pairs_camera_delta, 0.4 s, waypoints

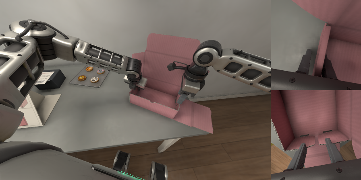R 210 32 421, 0 66 75, 38 -69 61, 45. L 10 -16 548, 9 33 94, 90 37 -21, 23. Base. Head 15 48. Camera 421, 0 -68 -74

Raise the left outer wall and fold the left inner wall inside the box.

R: position x=+0 y=+6 z=+5 rotation rx=-0.5 ry=-0.1 rz=+0.0 grip=+1 | L: position x=+1 y=+6 z=+8 rotation rx=+1.7 ry=-2.8 rz=+2.4 grip=+3 | base forward=+0 left=+0 turn_left=+0.0
